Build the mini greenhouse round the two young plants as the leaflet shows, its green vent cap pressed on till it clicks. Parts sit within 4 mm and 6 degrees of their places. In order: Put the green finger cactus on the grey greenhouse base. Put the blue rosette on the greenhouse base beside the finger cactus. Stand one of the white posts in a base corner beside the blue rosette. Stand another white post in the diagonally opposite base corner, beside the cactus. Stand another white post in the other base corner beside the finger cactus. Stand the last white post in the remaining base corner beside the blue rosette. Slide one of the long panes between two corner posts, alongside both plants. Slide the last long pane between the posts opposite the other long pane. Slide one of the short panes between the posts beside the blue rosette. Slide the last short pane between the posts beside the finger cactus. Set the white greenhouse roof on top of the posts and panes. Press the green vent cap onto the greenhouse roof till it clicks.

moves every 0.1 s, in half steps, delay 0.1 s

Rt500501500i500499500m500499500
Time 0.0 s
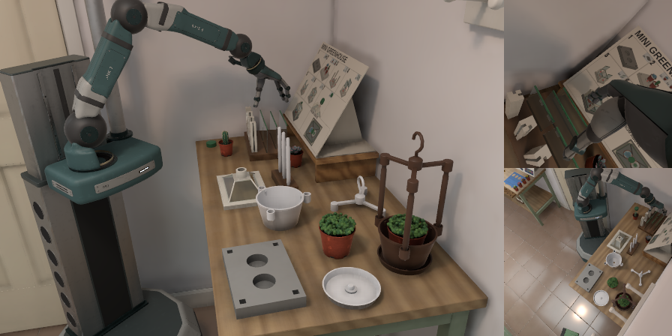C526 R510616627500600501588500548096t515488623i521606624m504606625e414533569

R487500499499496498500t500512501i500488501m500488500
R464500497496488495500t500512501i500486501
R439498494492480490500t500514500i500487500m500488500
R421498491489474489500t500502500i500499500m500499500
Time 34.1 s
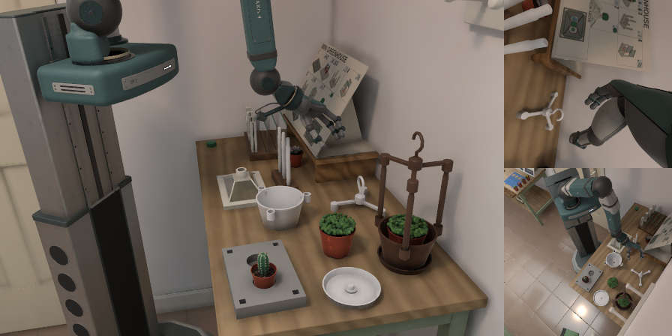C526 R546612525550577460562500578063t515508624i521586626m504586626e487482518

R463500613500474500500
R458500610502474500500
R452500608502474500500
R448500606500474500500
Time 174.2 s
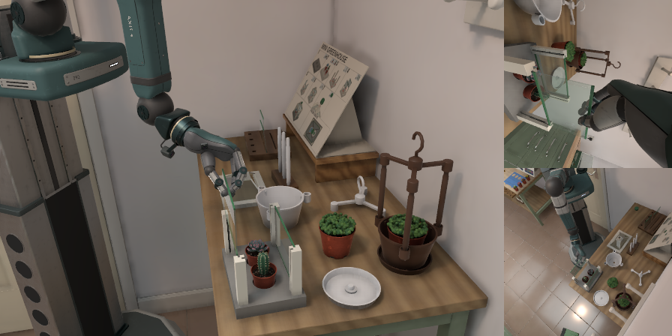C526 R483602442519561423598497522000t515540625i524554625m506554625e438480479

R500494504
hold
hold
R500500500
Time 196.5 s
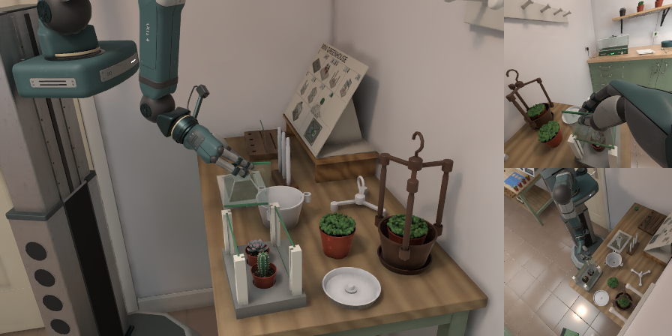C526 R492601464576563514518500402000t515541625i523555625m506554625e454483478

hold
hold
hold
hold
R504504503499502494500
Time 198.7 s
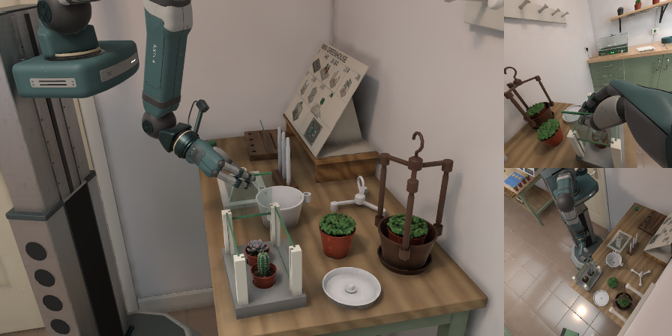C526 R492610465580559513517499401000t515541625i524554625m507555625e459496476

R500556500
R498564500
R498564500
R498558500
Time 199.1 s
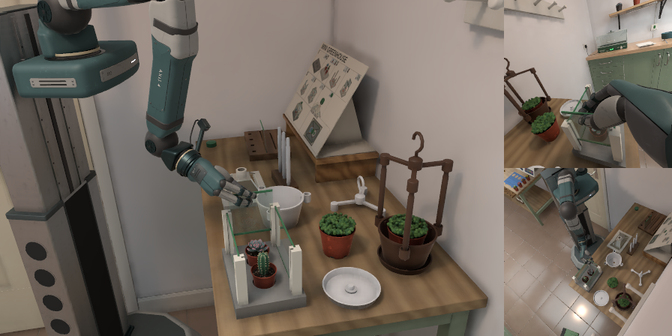C526 R492622465581558513517499401000t515541625i524554625m507555625e462508474

R500544500500500500500
R500528500
R500514500
hold
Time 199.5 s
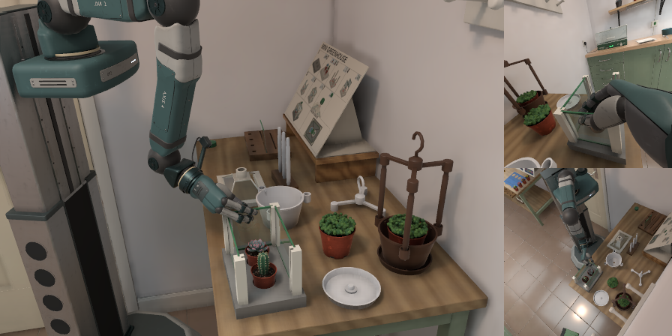C526 R492631465581557513516499401000t515541625i524554625m507555625e462518473

R500506498
hold
Rt499509496i499495498m499496498
Rt500503499i500498499m500499499
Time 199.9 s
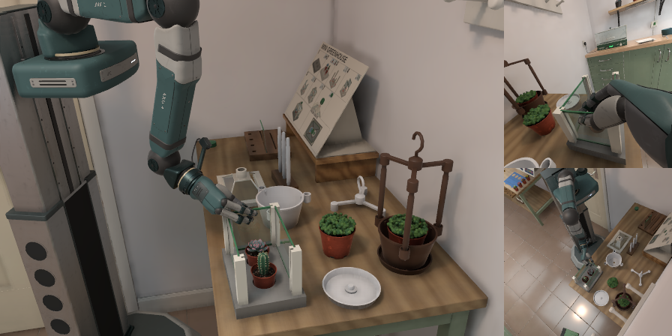C526 R492631465581557513516499401000t516541625i524555625m507555625e462518473

Rt500499500i500501500m500501500
Rt499497500i500503500m500503500
Rt499495500i500505500m500505500
Rt499491499i500508500m500508500
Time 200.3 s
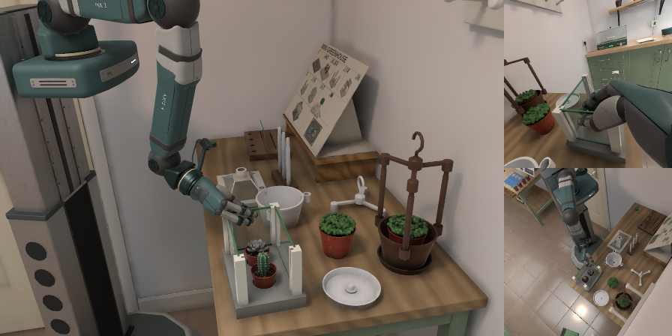C526 R492632465581558513516499401005t516538625i524558625m507558625e462519473

Rt500493499i500504500m500504500
Rt500496500
hold
hold
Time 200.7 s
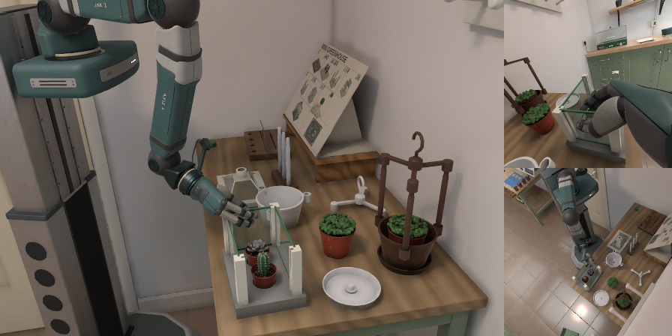C526 R492632465581558513516499401016t515531624i524562625m507562625e462519473

R500472500
R500444502i500501500
R501432504500498502500
R502440514497496504500
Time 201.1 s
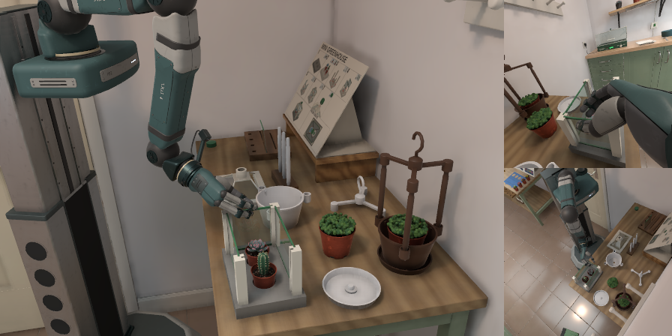C526 R492624465580558513517499401016t515531625i524562625m507562625e462513474

R504460539497488504500
R506482568497482506500
R508494592495474505500
R510498609495470507500
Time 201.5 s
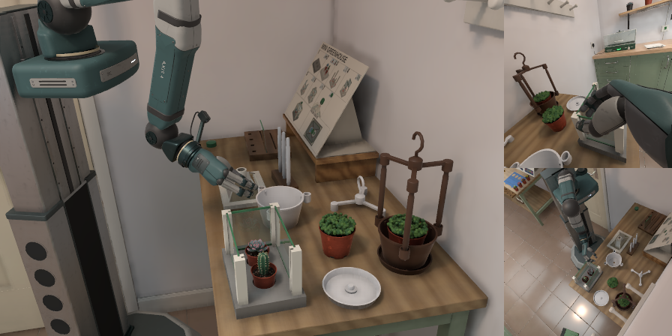C526 R493617474577561519526498403016t515531625i524563625m507562625e463503479

R511500617495466507500
R510500619495464507500
R512498619495464505500
R512498619495464505500
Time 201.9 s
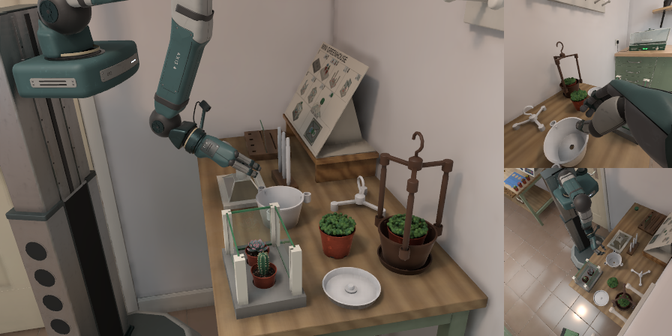C526 R494617498567566534548496413016t515531625i524563625m507562625e470503494

R512498619493462505500
R510498619493462505500
R510500619493462505500
R510500619493462505500
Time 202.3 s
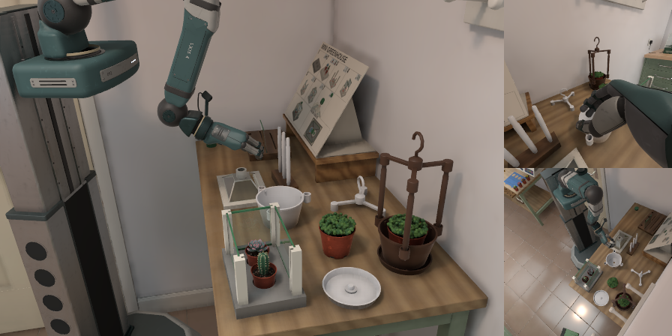C526 R496617523553570547570494429016t515531625i524563625m507562625e473501512

R510498619493462505500
R510498621493464505500
R510498621493464503500
R510498621491464503500
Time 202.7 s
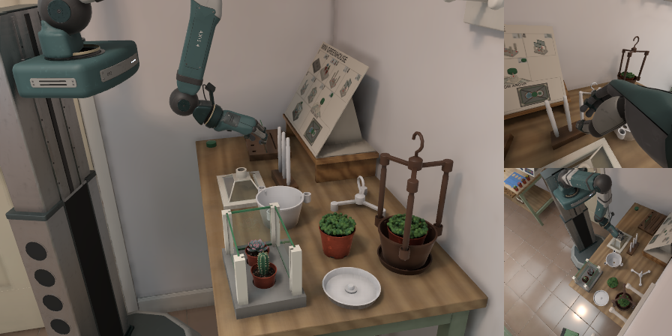C526 R498617547538575555586494450016t515531625i524563625m507562625e472496531

R510498621491466503500
R510498621493468503500
R509498619492468501500
R508498621492468501500
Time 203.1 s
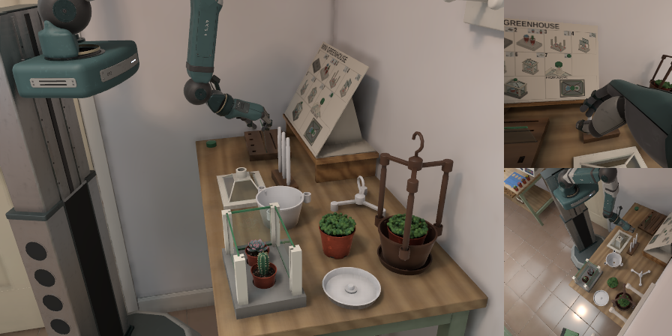C526 R499617571523579557596493472016t515531625i524563625m507562625e467493547

R508498621492470501500
R508498621492472501500
R509500619492474501500
R507502614492476501500
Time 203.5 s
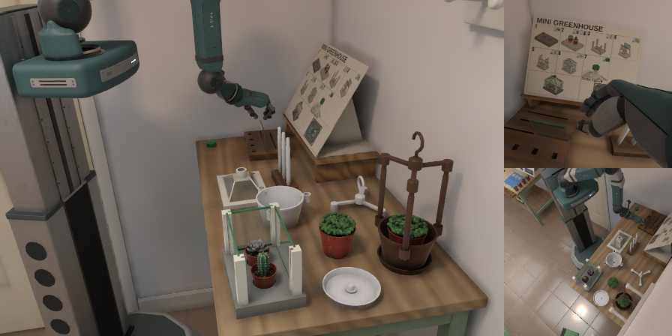C526 R501617596510582556599492493016t515531625i524563625m507562625e460491560

R506518598492478501500
R505536576492482499500
R501550545494488499500
R501552520496494499500
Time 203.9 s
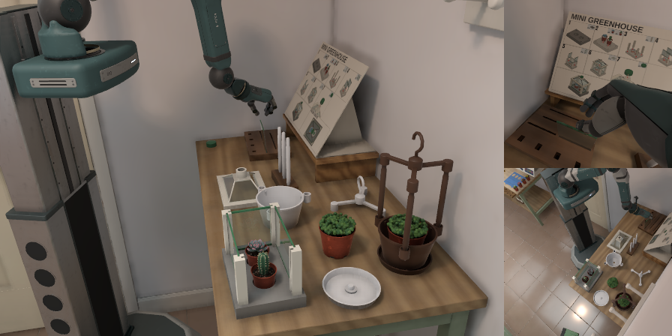C526 R502623614502586552599492508016t515531625i524563625m507562625e456495568

R499534506
hold
hold
R500500498
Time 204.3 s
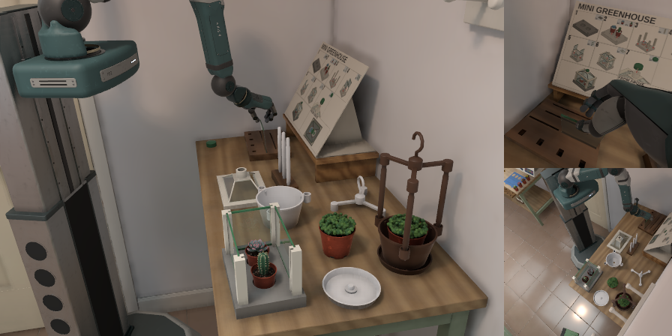C526 R502628616502586551599492510016t515531625i524563625m507562625e457501571

hold
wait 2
R500514498
R500528498498498500500
R500534500
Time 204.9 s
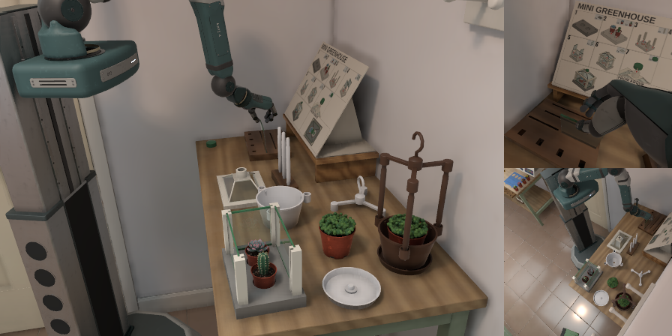C526 R502629616502586551599492510016t515531625i524563625m507562625e457502571

R500532500
R500520498
hold
hold
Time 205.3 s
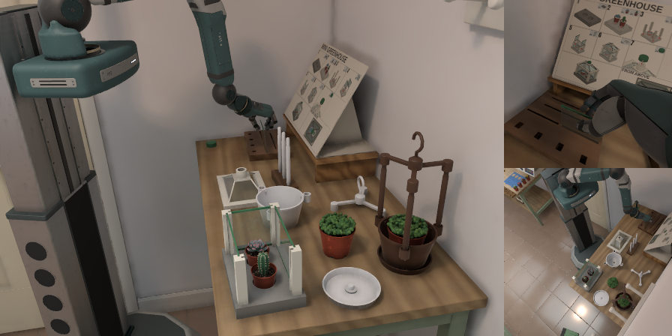C526 R502636616501587550599492511016t515531625i524563625m507562625e458508571

Rt500506500i500496500m499496500
hold
Rt500505500i500495500m500496500
Rt500505500i500495500m500496500
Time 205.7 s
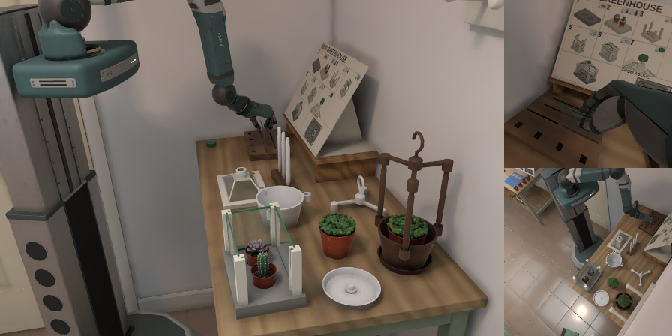C526 R502636615501587550599492511008t515536625i524559625m506559625e458508571

Rt500505500i500495500m500496500
Rt500505500i500495500m500496500
Rt500501499m500496500
Rt500505498i499498499m500500499
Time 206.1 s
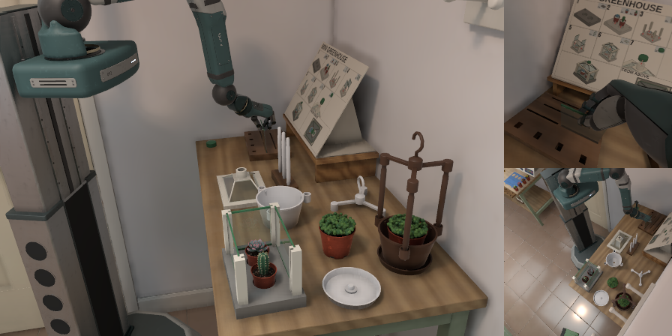C526 R502636615501587550599492511000t515539625i525555626m506555625e458508571

Rt501510497i498497499m500498499
Rt501514495i498496498m500497498
Ri499494498m499495498
R498496500t501512496i499493497
